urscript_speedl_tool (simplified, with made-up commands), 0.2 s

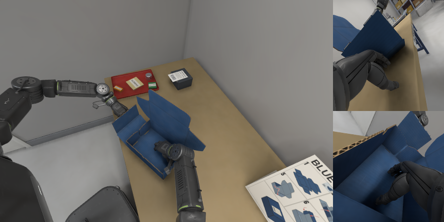R -4 738 261, -1 100 2, -73 -2 69, 74, tips 13 -5 104, 18 83 105, 3 82 105, -11 83 102, -23 82 89. L -219 722 445, 26 94 -22, -73 34 60, 52, tips 13 -7 104, 18 -71 105, 4 -71 105, -11 -74 102, -24 -75 92. Base. Camera 1571, 2 81 58, 100 -2 0

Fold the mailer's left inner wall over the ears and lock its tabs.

right: speedl(in_tool([0.000, 0.000, 0.000, 0.00, 0.00, 0.00]), a=5)
right: rq_move(67)
right: set_thumb([0.000, 0.000, 0.000])
right: set_index([0.000, 0.000, 0.000])
right: set_middle([0.000, 0.000, 0.000])
right: set_ring([0.000, 0.000, 0.000])
right: set_little([0.000, 0.000, 0.000])
left: speedl(in_tool([-0.001, -0.004, 0.001, 0.01, -0.01, 0.02]), a=5)
left: rq_move(84)
left: set_thumb([0.000, 0.000, 0.000])
left: set_index([0.000, 0.000, 0.000])
left: set_middle([0.000, 0.000, 0.000])
left: set_ring([0.000, 0.000, 0.000])
left: set_little([0.000, 0.000, 0.000])
set_base([0.000, 0.000, 0.00])
